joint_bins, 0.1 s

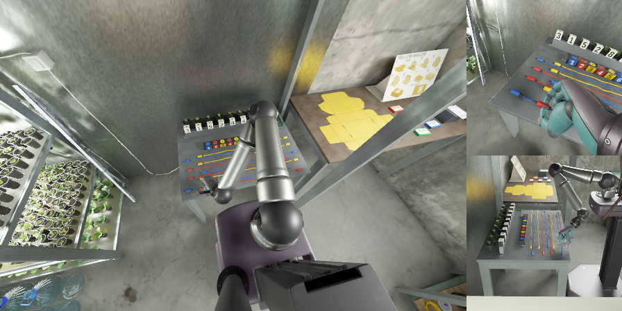R joints 9 82 38 133 11 -70 -16, 337 229 31, 0 38 -92, 100 1 1, 0, tips 18 37 105, 18 59 107, 6 45 63, -10 42 57, -22 42 51. Torso joints 744. Base. Head -12 58. Camera 10 139 855, 52 -11 -85, -21 -98 0

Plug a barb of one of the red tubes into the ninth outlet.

132 113 129 132 138 132 121 0 128 128 128 128 127 128 128 128 128 128 128 128 128 128 128 128 128 128 128 128 128
